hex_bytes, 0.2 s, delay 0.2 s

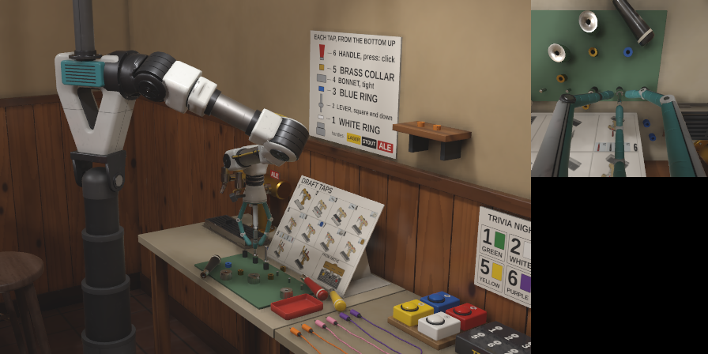R -37 805 2224, 0 100 0, -5 0 100, 26, tips 0 -19 199, 17 10 200, -17 10 199. Base. Camera 882, 0 25 97, 100 0 0

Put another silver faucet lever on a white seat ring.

8087FD7FE80B808801D9F80080D8007ED7F980080D7F9800800800800
